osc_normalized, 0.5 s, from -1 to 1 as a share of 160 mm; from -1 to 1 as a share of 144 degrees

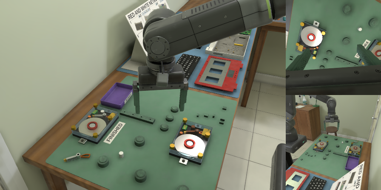R 511 73 182, 0 0 -100, 88 48 0, 110. Base. Camera 320 574 616, 35 -73 -59, -91 -42 -2

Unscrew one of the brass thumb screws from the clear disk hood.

[-0.223, -0.107, -0.332, -0.002, 0.000, -0.393, -1.00, 0.000, 0.000, 0.000]
